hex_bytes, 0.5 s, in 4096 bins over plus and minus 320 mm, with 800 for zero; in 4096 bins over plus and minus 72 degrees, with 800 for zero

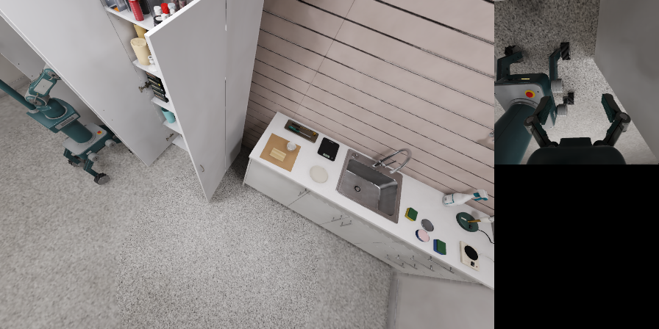R -1174 1509 1187, 0 100 0, 86 0 -51, 70. Base. Camera 1721, 10 89 44, 99 -12 0

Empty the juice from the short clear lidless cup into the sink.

92F77286B77A896801009801802800
